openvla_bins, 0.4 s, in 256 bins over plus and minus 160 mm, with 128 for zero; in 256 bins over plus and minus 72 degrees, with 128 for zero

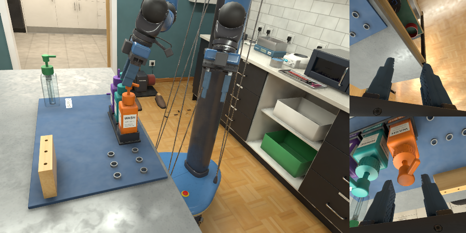R -152 -118 760, -43 82 38, 26 51 -82, 42. L 110 -58 681, -21 97 9, 96 22 -17, 42. Base. Camera 532, 12 -86 -50

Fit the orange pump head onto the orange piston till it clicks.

127 134 131 128 128 128 55 128 128 128 128 128 128 115 128 128 128
